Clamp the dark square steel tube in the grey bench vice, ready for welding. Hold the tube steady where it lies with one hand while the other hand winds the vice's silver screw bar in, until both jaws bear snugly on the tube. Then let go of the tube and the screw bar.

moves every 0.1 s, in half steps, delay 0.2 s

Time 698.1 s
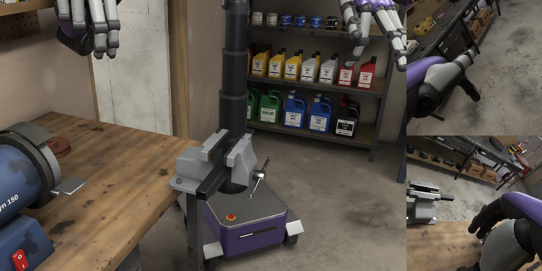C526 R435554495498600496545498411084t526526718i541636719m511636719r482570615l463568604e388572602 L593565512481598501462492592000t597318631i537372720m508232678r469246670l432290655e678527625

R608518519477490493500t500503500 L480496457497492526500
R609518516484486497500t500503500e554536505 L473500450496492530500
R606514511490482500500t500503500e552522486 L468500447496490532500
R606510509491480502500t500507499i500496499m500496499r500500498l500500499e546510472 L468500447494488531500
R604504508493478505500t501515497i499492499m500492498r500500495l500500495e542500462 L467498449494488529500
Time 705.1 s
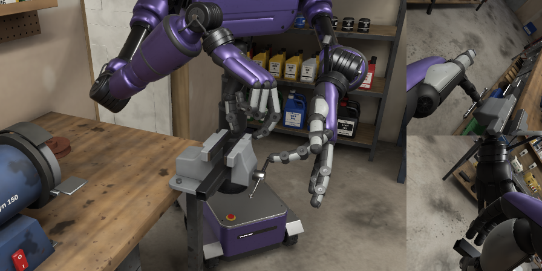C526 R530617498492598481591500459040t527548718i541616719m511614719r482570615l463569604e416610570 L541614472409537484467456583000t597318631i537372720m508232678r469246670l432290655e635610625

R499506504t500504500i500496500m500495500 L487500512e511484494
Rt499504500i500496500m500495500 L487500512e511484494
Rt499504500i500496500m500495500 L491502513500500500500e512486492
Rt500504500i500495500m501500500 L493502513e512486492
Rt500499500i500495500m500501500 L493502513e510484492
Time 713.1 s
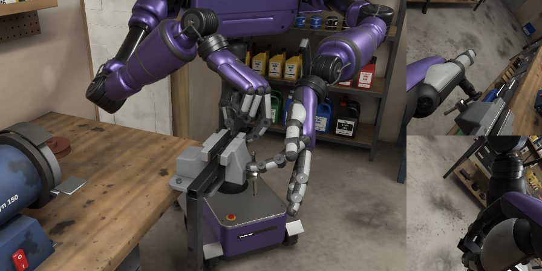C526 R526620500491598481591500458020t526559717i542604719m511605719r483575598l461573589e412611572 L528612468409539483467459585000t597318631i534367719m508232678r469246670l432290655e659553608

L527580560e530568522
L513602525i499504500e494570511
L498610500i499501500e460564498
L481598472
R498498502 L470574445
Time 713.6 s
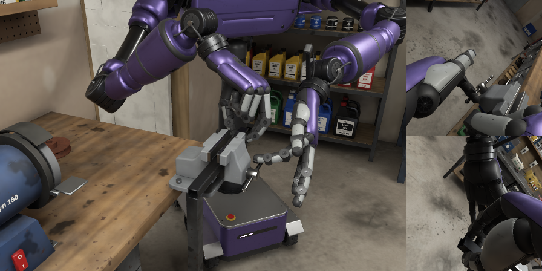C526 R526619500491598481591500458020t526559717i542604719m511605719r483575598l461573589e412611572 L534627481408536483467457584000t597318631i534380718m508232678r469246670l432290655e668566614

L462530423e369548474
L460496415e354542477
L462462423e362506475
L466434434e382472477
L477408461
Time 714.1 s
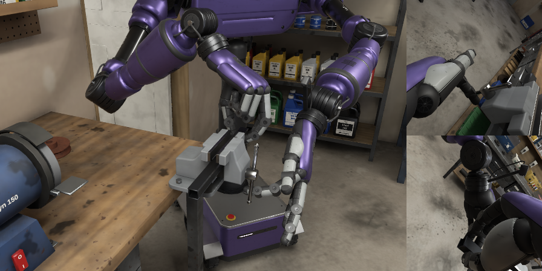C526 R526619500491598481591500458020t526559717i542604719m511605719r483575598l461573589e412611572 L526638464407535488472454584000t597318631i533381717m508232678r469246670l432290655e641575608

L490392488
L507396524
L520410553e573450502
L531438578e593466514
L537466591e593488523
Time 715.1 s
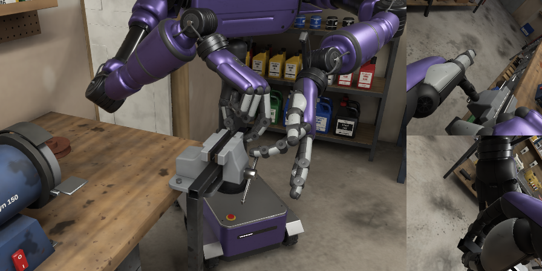C526 R526619500491598481591500459020t526559717i542604719m511605719r483575598l461573589e412611573 L532617481409538483466457584000t597318631i534374719m508232678r469246670l432290655e669559613

L492584490e449540490
L492550490
L495520497
hold
hold
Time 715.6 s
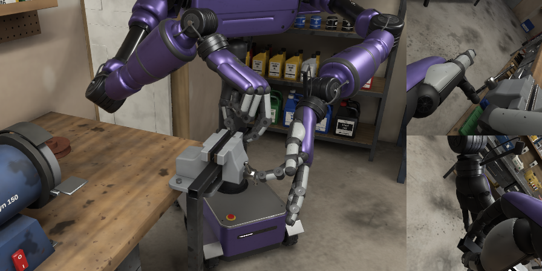C526 R526620500491598481591500459020t526559717i542604719m511605719r483575598l461573589e412611573 L531636480408535485470456584000t597318631i533377718m508232678r469246670l432290655e664568613

hold
hold
hold
L495502503
L494506501
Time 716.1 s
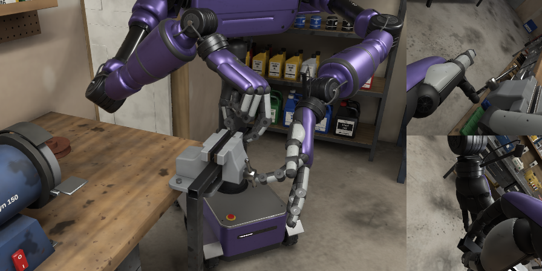C526 R526619500491598481591500459020t526559717i542604719m511605719r483575598l461573589e412611573 L531635479408537484468456584000t597318631i533377718m508232678r469246670l432290655e664568613

L492508498
L492508498
L492506498
L494506499
L494506499
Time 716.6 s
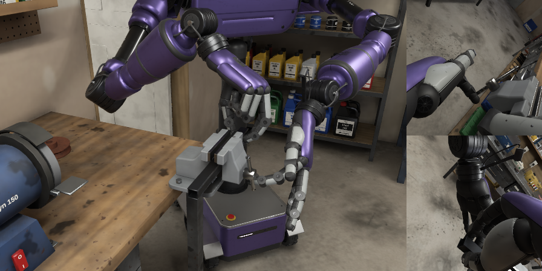C526 R526619500491598481591500459020t526559717i542604719m511605719r483575598l461573589e412611573 L531637478408537484468456584000t597318631i533379718m508232678r469246670l432290655e661569612

L492506498
L493504496
L493504496
L491502496
L489502496
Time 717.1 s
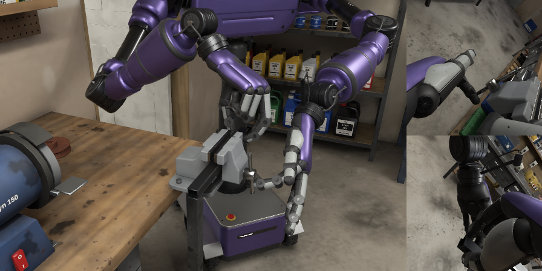C526 R526619500491598481591500459019t526559717i542604719m511605719r483575598l461573589e412611573 L530639475408537484468456584000t597318631i533382717m508232678r469246670l432290655e659569611

L489502496
L487502493
L483500493
L481500492e456534497
R498500502 L496498507500500500500e484520501
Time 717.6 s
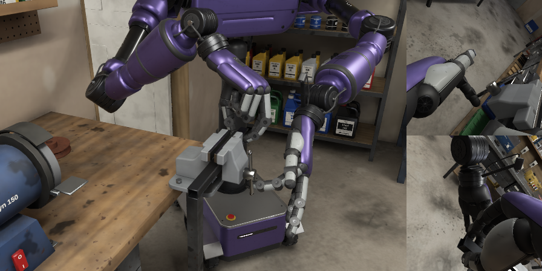C526 R526619500491598481591500459020t526559717i542604719m511605719r483575598l461573589e412611573 L530640473409537483467456583000t597318631i533391715m508232678r469246670l432290655e656569610

hold
hold
hold
hold
hold
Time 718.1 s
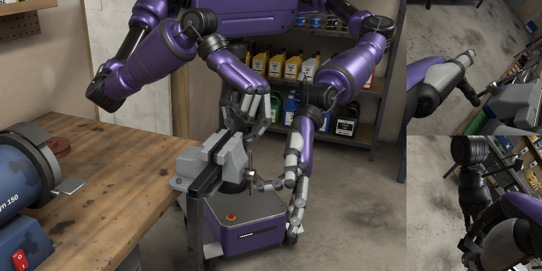C526 R526619500491598481591500459020t526559717i542604719m511605719r483575598l461573589e412611573 L530640473409538483466457584000t597318631i533389716m508232678r469246670l432290655e657569610

Rt502523493i498489497m499489496 L500496510
Rt501508498i499496499m500496499 L504494519
Rt500499500i500501500m500501500l500500501 L513490525
Rt500498500i500502500m500502500l500500501 L527488530
Rt500497500i500503500m500503500l501500500 L538486532e533498511
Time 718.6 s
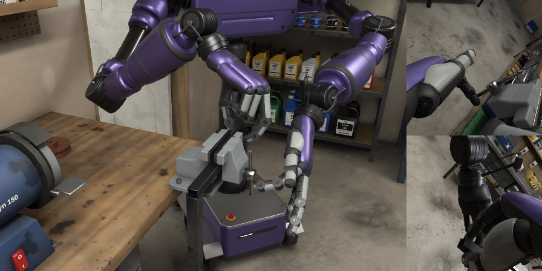C526 R526619500492598481591500459021t526558717i542605719m511605719r483575598l461573589e412611573 L530639475409537483467456583000t597318631i533382717m508232678r469246670l432290655e660569611

R500498502t500496500i500504500m500504500l501500500 L543486531e535492511
R500486502t500488500i500513500m500513500r500496505l501497506 L548484524e533492511
R500472502t500481500i500519500m500519500r500496511l500498506 L551484518e529490510
R501452504t500485500r500498508l501497510 L554484515e527488509
R500440508r500499504l501500506 L552484516e526490511
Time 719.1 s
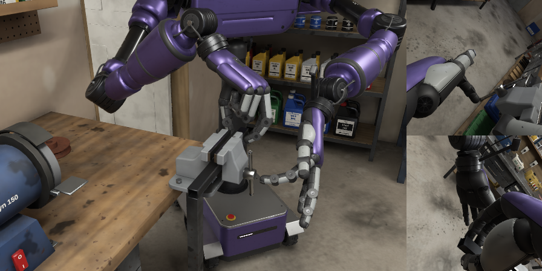C526 R526618500491598481591500459041t526548717i542616719m511616719r483572601l461571592e412610572 L542635479409537482466456583000t597318631i533376718m508232678r469246670l432290655e672567616

R504430511r500500504l501500505 L552484514e524494511
R505428515t500499500l501500503 L553480512e522496511
R508428520r500500504 L552478514e522496511
R510428522r500500504l501499502 L550480514
R513436527r500500504 L542482514
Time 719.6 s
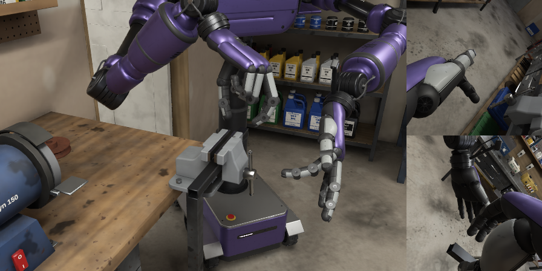C526 R527602502492598481591500459065t526536717i542627719m511628719r483571611l462570602e417603564 L556631481409537483466456583000t597318631i533376718m508232678r469246670l432290655e683562620

R513444529l501499502e522462470 L532484512500500500500
R509460524e507460475 L525486509
R507472518e500466482 L515490509
R504486509
hold
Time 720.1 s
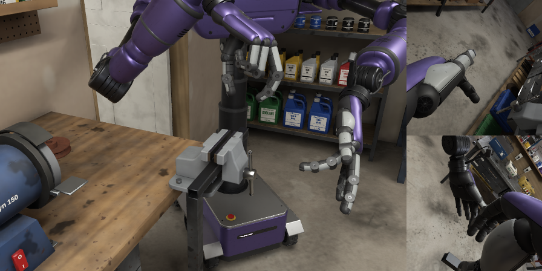C526 R530588509491598480591500458065t526536717i542628719m511628719r483571615l463569604e419593558 L567627482409537483466456583000t597318631i533376718m508232678r469246670l432290655e690560624

L497498505
R497500504
hold
hold
hold
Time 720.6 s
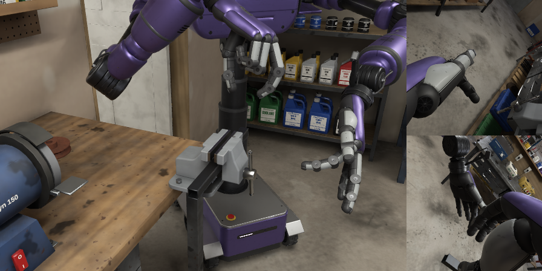C526 R530587509491598481591500459065t526536717i542628719m511628719r483571615l463569604e419593558 L567627483409537483467456583000t597318631i533376718m508232678r469246670l432290655e690560624

hold
hold
hold
hold
hold
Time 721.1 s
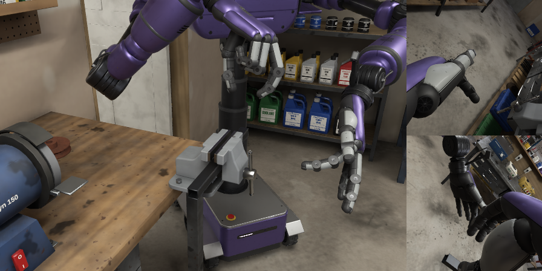C526 R530587509491598481591500459065t526536717i542628719m511628719r483571615l463569604e419593558 L567627483409537483467456583000t597318631i533376718m508232678r469246670l432290655e690560624

hold
hold
hold
hold
hold
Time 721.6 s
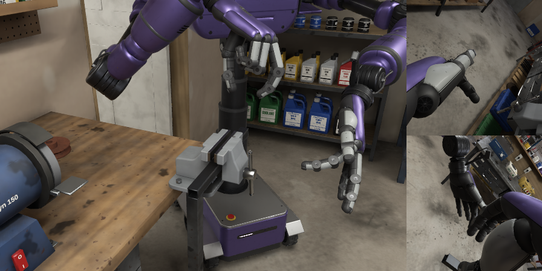C526 R530587509491598481591500459065t526536717i542628719m511628719r483571615l463569604e419593558 L567627483409537483467456583000t597318631i533376718m508232678r469246670l432290655e690560624

done
